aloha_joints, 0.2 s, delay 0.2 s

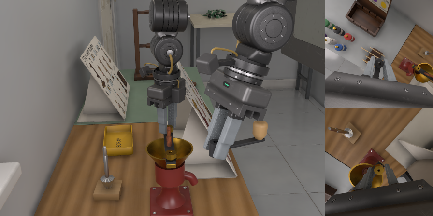R joints 98 8 -111 98 -69 5 45, 491 -64 195, 0 0 -100, -70 -72 0, 34. L joints 124 40 -124 133 -68 -9 9, 478 296 317, 35 7 -94, 19 -98 0, 23. Torso joints 776. Base. Camera 659 834 618, -16 -91 -38, -98 18 -3
[2.168, 0.705, -2.170, 2.327, -1.187, -0.157, 0.153, 0.21, 1.707, 0.132, -1.941, 1.718, -1.203, 0.079, 0.778, 0.31, 0.776, 0.000, 0.000, 0.000]

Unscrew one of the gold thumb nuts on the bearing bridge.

[2.168, 0.704, -2.169, 2.326, -1.187, -0.154, 0.152, 0.00, 1.704, 0.131, -1.936, 1.716, -1.210, 0.079, 1.760, 0.31, 0.775, 0.000, 0.000, 0.000]
